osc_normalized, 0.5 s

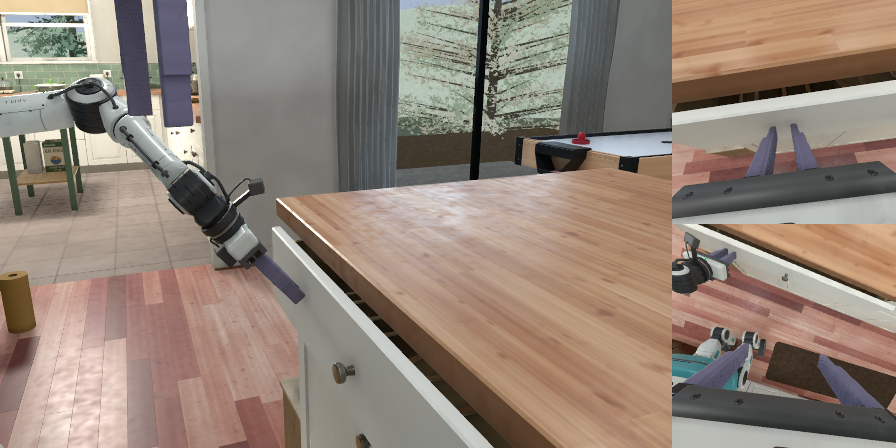R 315 -398 436, 0 0 -100, 0 -100 0, 128. L 599 -122 78, 62 -13 -77, -20 -98 0, 26. Camera 167 -971 478, 51 82 -28, 85 -53 -1

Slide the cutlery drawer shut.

[0.000, 0.000, 0.000, 0.000, 0.000, 0.000, -1.00, 0.286, -0.062, -0.006, -0.007, -0.048, 0.000, 0.60]
